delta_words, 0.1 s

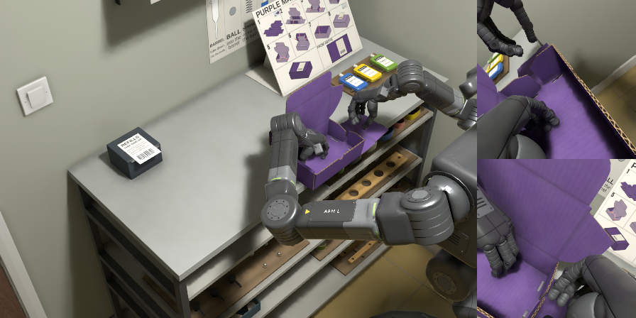R 325 1179 1402, -14 98 -14, -73 0 69, 19, tips 15 30 124, 21 63 125, 4 63 125, -13 64 122, -27 66 109. L 182 1260 1325, -2 100 3, -74 1 -67, 74, tips 15 -1 124, 21 -89 125, 4 -89 125, -12 -90 121, -27 -90 109. Base. Camera 2177, -2 68 73, 100 3 0

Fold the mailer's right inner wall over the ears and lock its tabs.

R right 10 down 1 away 3 tipaway 2 ccw 1 tipleft 1 open 8t500496500i500505500m500505500r500505500l500505500 L left 1 down 18 near 3 tipaway 0 close 15t500492501i500502500m500501500r500500500l499498499 B500500500
